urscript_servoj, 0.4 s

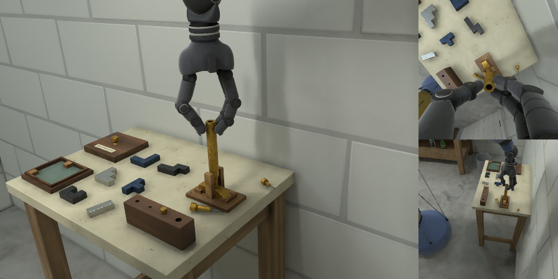R joints 123 8 -143 90 -41 32 -149, 857 -53 187, 0 0 -100, 76 -65 0, 16, tips 0 -21 177, 15 20 178, -15 15 179. Torso joints 680. Camera 188 -532 509, 74 54 -40, 56 -83 -7
servoj([2.1433, 0.1401, -2.5038, 1.5736, -0.7223, 0.5603, -2.5975])
rq_move(228)
set_thumb([0.000, -0.021, 0.177])
set_index([0.015, 0.020, 0.178])
set_middle([-0.015, 0.015, 0.179])
set_torso([0.680])

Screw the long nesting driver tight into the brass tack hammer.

servoj([2.0830, 0.1943, -2.3796, 1.5485, -0.8816, 0.5119, -2.1290])
rq_move(239)
set_thumb([0.000, -0.017, 0.176])
set_index([0.015, 0.017, 0.177])
set_middle([-0.015, 0.010, 0.177])
